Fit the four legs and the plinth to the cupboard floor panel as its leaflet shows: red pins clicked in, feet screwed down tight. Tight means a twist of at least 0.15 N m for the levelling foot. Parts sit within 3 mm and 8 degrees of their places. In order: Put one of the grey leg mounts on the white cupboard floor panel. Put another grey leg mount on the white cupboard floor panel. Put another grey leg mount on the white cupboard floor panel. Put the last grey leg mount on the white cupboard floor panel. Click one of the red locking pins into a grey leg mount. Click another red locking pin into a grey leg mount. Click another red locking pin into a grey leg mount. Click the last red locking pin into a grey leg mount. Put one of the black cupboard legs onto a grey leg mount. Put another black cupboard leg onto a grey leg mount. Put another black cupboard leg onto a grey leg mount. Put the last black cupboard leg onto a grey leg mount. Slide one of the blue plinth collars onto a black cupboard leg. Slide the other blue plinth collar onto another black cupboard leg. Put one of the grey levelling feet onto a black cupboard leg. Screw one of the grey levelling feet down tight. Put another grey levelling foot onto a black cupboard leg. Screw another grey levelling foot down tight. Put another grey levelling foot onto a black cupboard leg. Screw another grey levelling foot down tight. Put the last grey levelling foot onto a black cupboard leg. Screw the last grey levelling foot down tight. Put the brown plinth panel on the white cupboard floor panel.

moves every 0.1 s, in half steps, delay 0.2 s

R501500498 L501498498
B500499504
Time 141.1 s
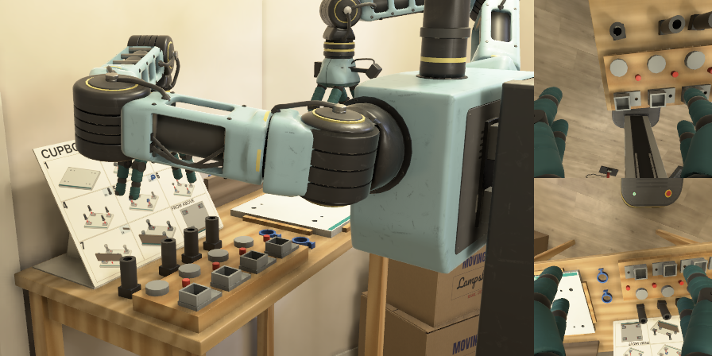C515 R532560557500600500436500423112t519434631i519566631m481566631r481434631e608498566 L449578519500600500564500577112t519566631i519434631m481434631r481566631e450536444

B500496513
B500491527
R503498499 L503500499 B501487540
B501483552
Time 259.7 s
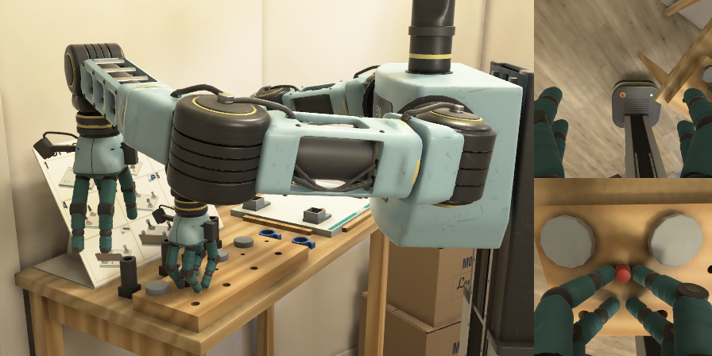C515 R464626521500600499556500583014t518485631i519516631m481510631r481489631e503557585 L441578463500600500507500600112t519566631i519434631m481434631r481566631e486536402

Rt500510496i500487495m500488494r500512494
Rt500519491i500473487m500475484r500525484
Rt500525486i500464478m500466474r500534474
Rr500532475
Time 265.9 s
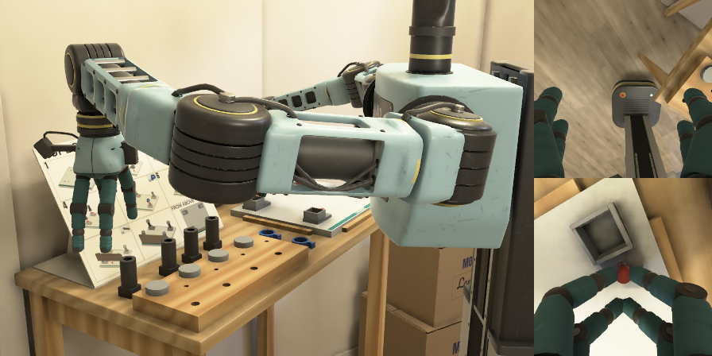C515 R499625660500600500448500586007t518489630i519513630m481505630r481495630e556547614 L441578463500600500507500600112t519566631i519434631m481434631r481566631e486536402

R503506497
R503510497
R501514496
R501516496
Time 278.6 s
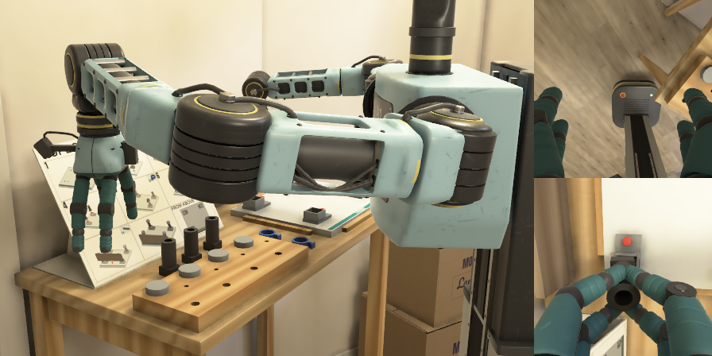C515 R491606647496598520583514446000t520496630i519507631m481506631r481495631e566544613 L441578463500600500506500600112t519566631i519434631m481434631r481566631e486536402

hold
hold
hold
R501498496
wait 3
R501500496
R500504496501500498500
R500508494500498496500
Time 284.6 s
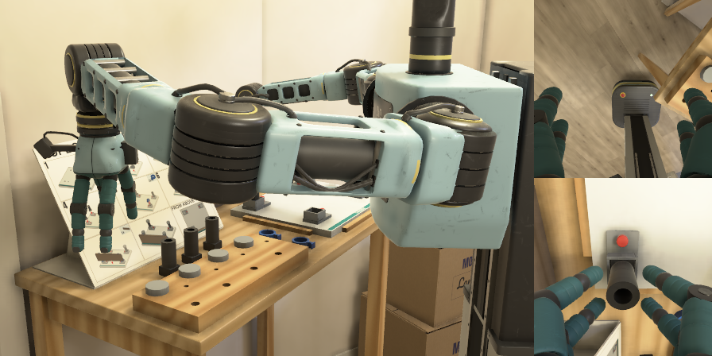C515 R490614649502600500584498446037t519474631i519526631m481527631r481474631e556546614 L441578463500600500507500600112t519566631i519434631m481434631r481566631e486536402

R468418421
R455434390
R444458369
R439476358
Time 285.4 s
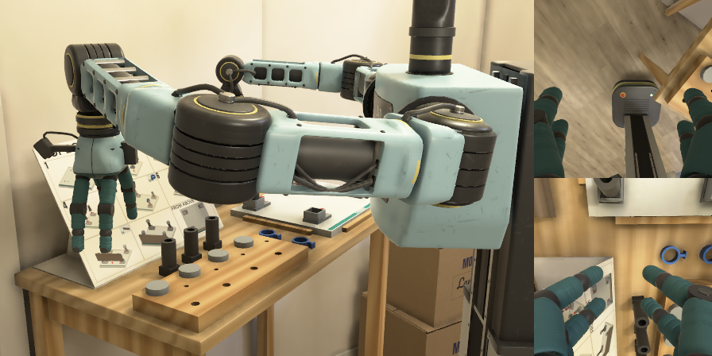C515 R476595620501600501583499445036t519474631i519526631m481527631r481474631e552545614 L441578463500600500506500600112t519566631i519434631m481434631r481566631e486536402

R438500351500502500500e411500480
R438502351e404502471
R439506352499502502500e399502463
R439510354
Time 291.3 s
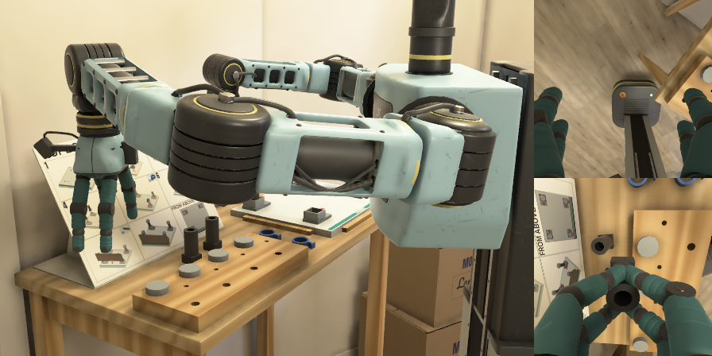C515 R477590579497600508584507446000t520497630i519506631m481506631r481494631e545544613 L441578463500600500506500600112t519566631i519434631m481434631r481566631e486536402

R621498596507500498500e651506477
R622500595507500498500e647510463
R620506594507500498500e642506448
R618514593509502499500e627504438
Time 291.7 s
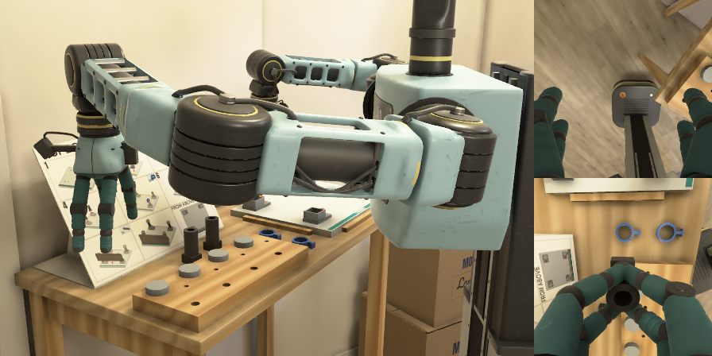C515 R498590596496599513584510446000t520497630i519506631m481506631r481494631e573544612 L441578463500600500506500600112t519566631i519434631m481434631r481566631e486536402

R610526588509502499500e611504434
R599540577e590506434 Le499500502
R576556558506500500500e564502450
R553566540506500500500e540502464 Le500502500
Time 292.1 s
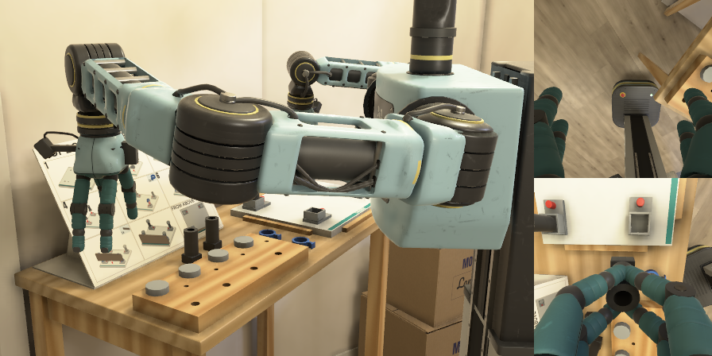C515 R518592613496599517583513446000t520497630i519506631m481506631r481494631e597545601 L441578463500600500506500600112t519566631i519434631m481434631r481566631e486536402

R531566520
R514554508
R506534500
hold
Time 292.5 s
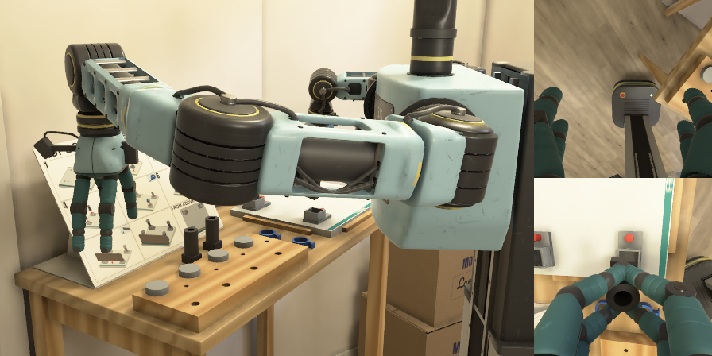C515 R528603622495598519583515446000t520497630i519506631m481506631r481494631e606546594 L441578463500600500506500600112t519566631i519434631m481434631r481566631e486537403

hold
hold
hold
R501504496501496498500
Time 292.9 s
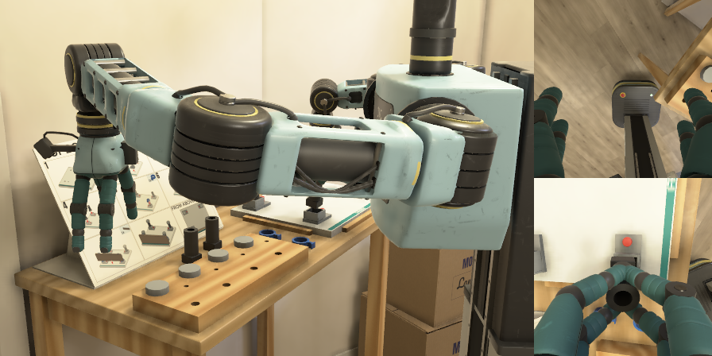C515 R529607622496598520583515446000t520497630i519506631m481506631r481494631e606546594 L441578463500600500507500600112t519566631i519434631m481434631r481566631e486537403

R501508496501492496500
R501510496501490496500
R501510496
R502508494
R504504491
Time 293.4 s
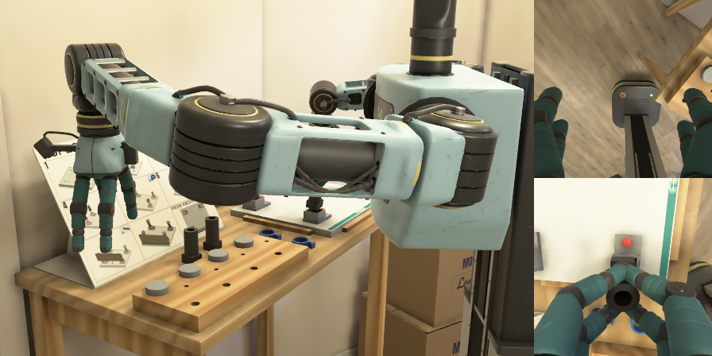C515 R529609622497598520585513450000t520497630i519506631m481506631r481494631e605545594 L441578463500600500507500600112t519566631i519434631m481434631r481566631e486537403

R504502489
R503504493496500499500
R502506501490500498500
R500508506486500497500
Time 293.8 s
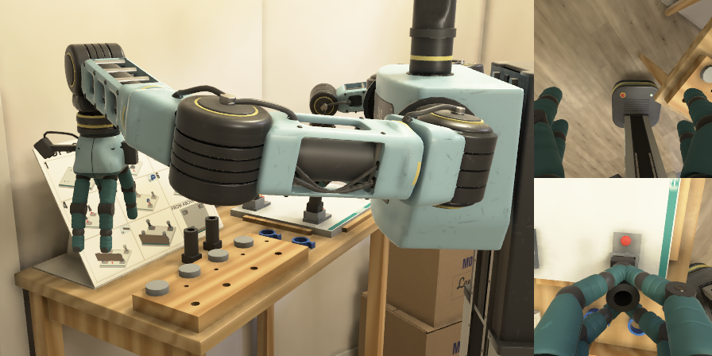C515 R529610621497598520586513451000t520497630i519506631m481506631r481494631e605545594 L441578463500600500507500600112t519566631i519434631m481434631r481566631e486537403

R498508510484500498500
R498506510484500498500e484512513
R498506510484500498500
R499506508486500497500
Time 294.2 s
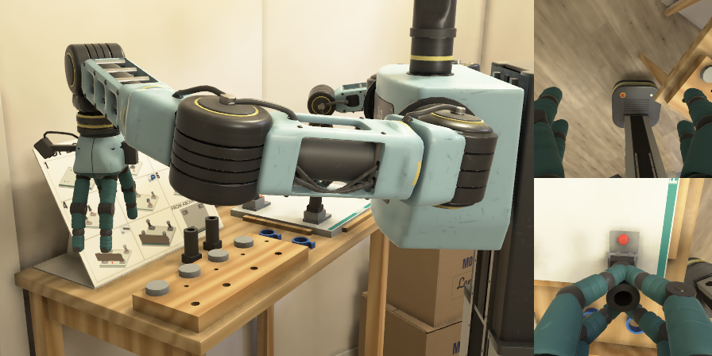C515 R529612622498599513586508450000t520497630i519506631m481506631r481494631e604545596 L441578463500600500507500600112t519566631i519434631m481434631r481566631e486537403

R500508506490500498500
R500510504492500499500
R501510503494500500500
R501510503494500498500
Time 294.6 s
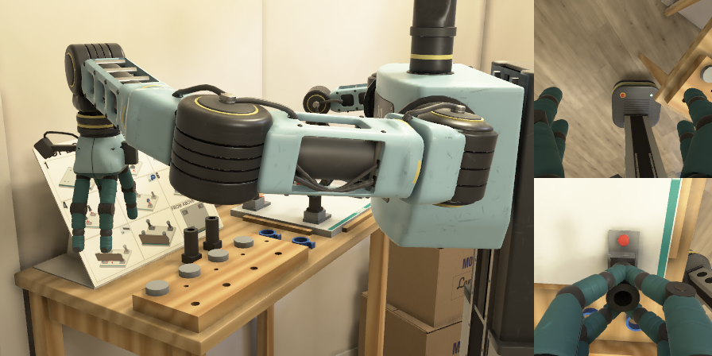C515 R529613623500600504586502449000t520497630i519506631m481506631r481494631e601547598 L441578463500600500507500600112t519566631i519434631m481434631r481566631e486536402

R501508503496500499500
R502504501
hold
hold
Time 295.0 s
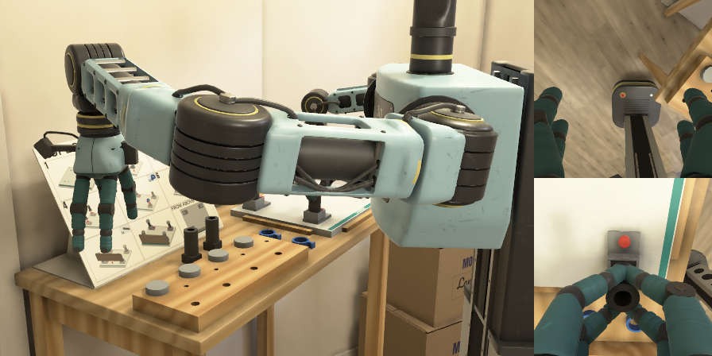C515 R528615624501600500586499449000t520497630i519506631m481505631r481494631e599547599 L441578463500600500507500600112t519566631i519434631m481434631r481566631e486536402

R503498499
hold
hold
R501500498
hold
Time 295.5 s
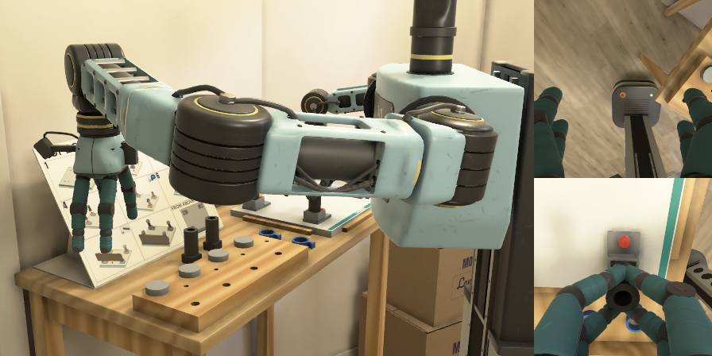C515 R528615624501600500586499449000t520497630i519506631m481505631r481494631e599547599 L441578463500600500506500600112t519566631i519434631m481434631r481566631e486536402

Rt499507496i500486492m500486492r500514492
R503500499t499494499i500500497m500500497r500501497
R503502499t499482501i500516500m500516500r500485500
Rt499478501i500521501m500521501r500480501
Rt499477501i500522501m500522501r500479501
Rt499488500r500488500
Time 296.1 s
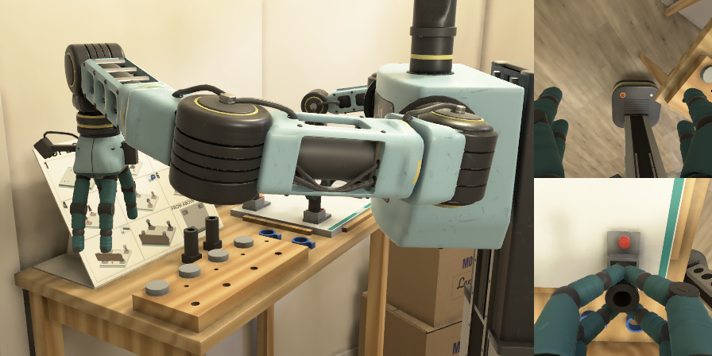C515 R528615624501600500586499449001t520492630i519509630m481508629r481491630e599547599 L441578463500600500507500600112t519566631i519434631m481434631r481566631e486536402

Rt500496500i500505500m500505500r500496500
Rt500501500i500499500
Rt500502500m500498500
Rr500501500
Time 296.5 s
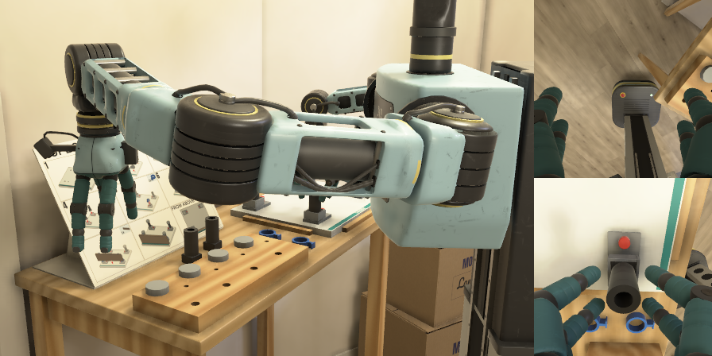C515 R529615624501600500586499449040t519472631i519529631m481528631r481473631e599547599 L441578463500600500507500600112t519566631i519434631m481434631r481566631e486536402

Rt500501500
Rt500501500i500499500
hold
hold
R501496498
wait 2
R503496497
R503482497
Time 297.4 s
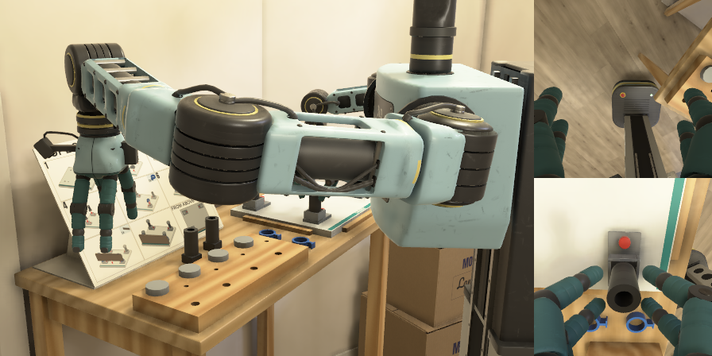C515 R528615624501600500586499449036t519474631i519526631m481527631r481474631e599547599 L441578463500600500507500600112t519566631i519434631m481434631r481566631e486536402

R501460496
R493434491500492500500
R478412479500478500500e490496509
R453410460498460499500e465500525
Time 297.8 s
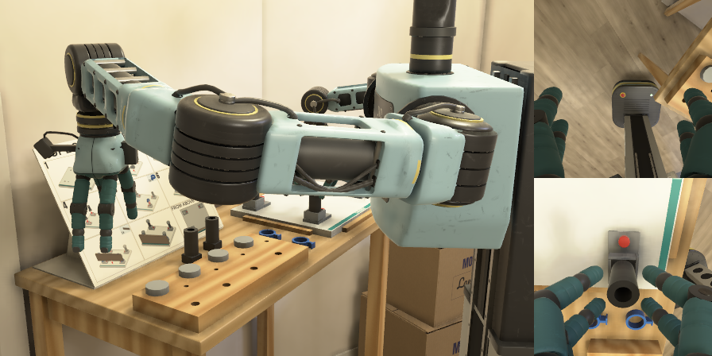C515 R528612624501600500586499449036t519474631i519526631m481527631r481474631e600546599 L441578463500600500507500600112t519566631i519434631m481434631r481566631e486536402

R423422438498448499500e444500540
R398444420498442499500e415496553
R384468408500440500500e390494556
R377486403500438500500e376496553
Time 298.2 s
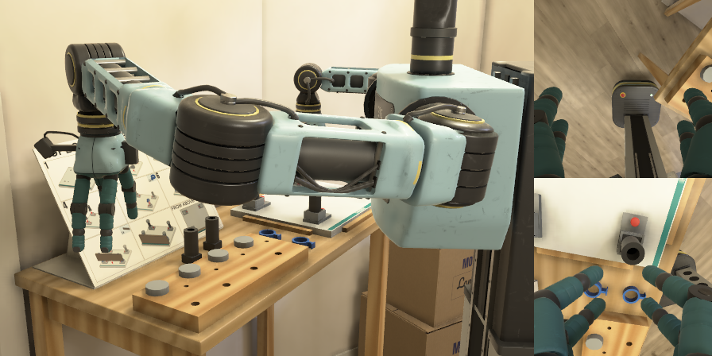C515 R521598619501600500594499467036t519474631i519526631m481526631r481474631e595546602 L441578463500600500506500600112t519566631i519434631m481434631r481566631e486536402

R378500401499438502500
R378506401497438501500
R378512401497438501500
R378514401499438502500
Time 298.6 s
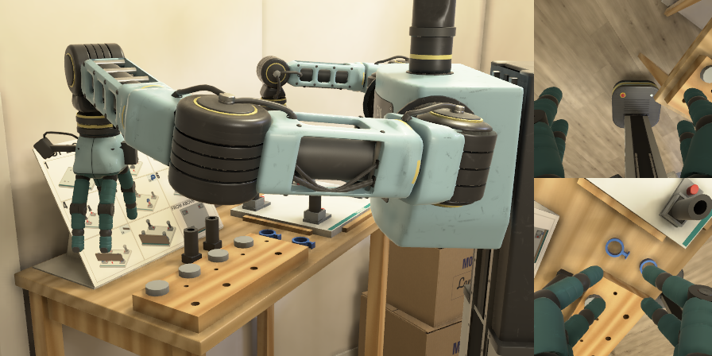C515 R500594603502600501600498504036t519474631i519526631m481526631r481474631e575545612 L441578463500600500507500600112t519566631i519434631m481434631r481566631e486536402

R378518401499438504500
R382524405499440504500
R389532410499444504500e367504466
R407546423500448504500e392506464
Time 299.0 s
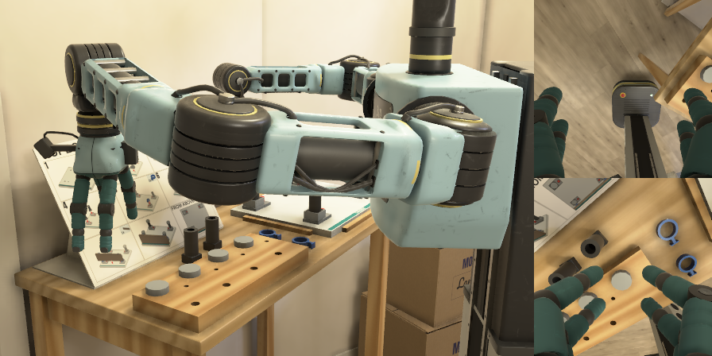C515 R478597586502600501592498540036t519474631i519526631m481526631r481474631e548545613 L441578463500600500507500600112t519566631i519434631m481434631r481566631e486536402

R429558440500454504500
R452562462500464504500
R476558480499476504500
R492546493
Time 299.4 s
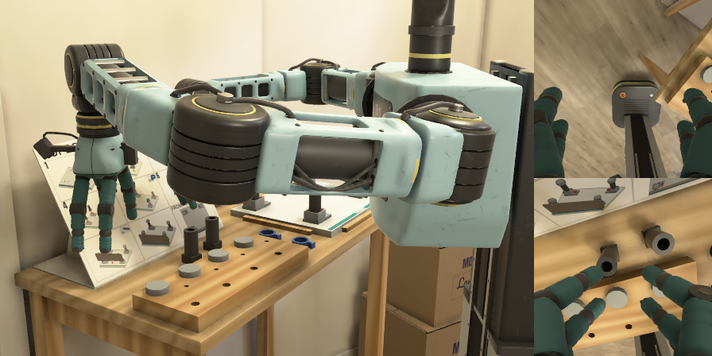C515 R460604572501600501574499567036t519474631i519526631m481526631r481474631e528546607 L441578463500600500507500600112t519566631i519434631m481434631r481566631e486536402

R501526498501494503500
R503510499
hold
hold
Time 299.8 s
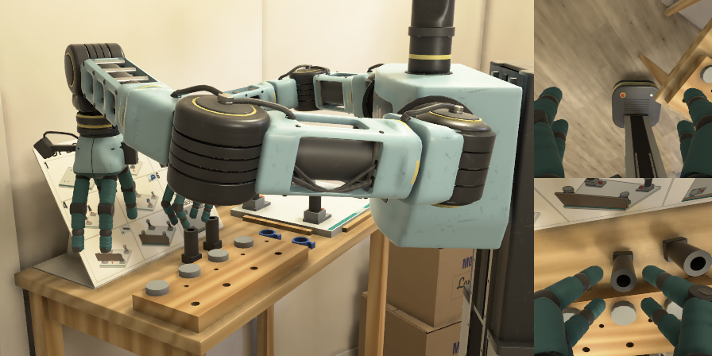C515 R457613570500600500566499575036t519474631i519526631m481526631r481474631e524549605 L441578463500600500507500600112t519566631i519434631m481434631r481566631e486536402

hold
R503508499497500501500t500505500i500495500m500496500r500505500
R504518500
R505528498m500496500
